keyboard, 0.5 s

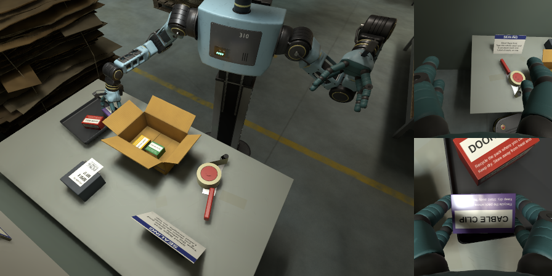R -458 837 799, -25 93 -27, -71 2 71, 73, tips 19 -44 131, 19 45 131, -19 46 131, -19 -48 131. L 386 405 480, -51 53 -68, -82 -6 57, 112, tips 19 66 131, 19 -66 131, -19 -66 131, -19 66 131. Base. Camera 914, 3 79 61, 100 -4 0

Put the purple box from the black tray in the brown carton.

R> d42 r104 s23 k6 q22 l6 x15
